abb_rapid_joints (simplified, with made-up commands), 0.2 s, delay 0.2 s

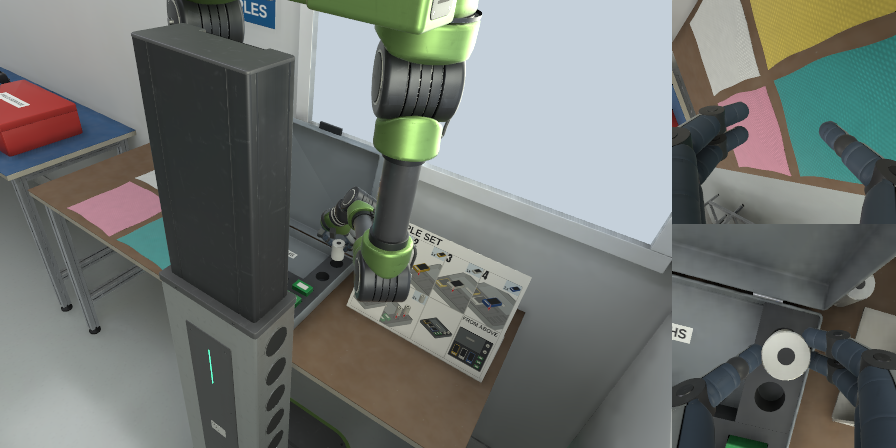R joints -37 -10 96 34 -60 89, 391 52 118, 37 7 -93, 33 -94 6, 32, tips 0 -25 145, 12 24 146, -12 25 146. L joints 64 -13 112 1 -103 -2, 247 549 185, 29 51 -81, -37 -72 -59, 60, tips 0 39 146, 12 -38 147, -12 -38 147. Torso joints 824. Base. Camera -558 -476 982, 70 40 -59, 55 -83 9
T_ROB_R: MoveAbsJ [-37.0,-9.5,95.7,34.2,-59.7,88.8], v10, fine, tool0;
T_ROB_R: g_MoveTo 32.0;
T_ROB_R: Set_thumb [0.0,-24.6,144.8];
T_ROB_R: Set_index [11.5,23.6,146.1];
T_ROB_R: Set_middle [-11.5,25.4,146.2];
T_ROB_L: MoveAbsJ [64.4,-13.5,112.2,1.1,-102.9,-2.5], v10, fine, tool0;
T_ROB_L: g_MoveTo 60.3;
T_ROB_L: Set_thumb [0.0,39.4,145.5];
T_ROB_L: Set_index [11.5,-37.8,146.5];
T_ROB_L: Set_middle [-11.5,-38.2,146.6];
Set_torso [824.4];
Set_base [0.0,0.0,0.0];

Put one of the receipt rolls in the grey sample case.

T_ROB_R: MoveAbsJ [-36.8,-9.0,92.4,35.5,-57.4,86.6], v80, fine, tool0;
T_ROB_R: g_MoveTo 17.2;
T_ROB_R: Set_thumb [0.0,-13.5,141.8];
T_ROB_R: Set_index [11.5,14.6,144.2];
T_ROB_R: Set_middle [-11.5,15.4,143.3];
T_ROB_L: g_MoveTo 60.1;
T_ROB_L: Set_thumb [0.0,39.8,145.5];
T_ROB_L: Set_index [11.5,-37.6,146.5];
T_ROB_L: Set_middle [-11.5,-38.6,146.6];
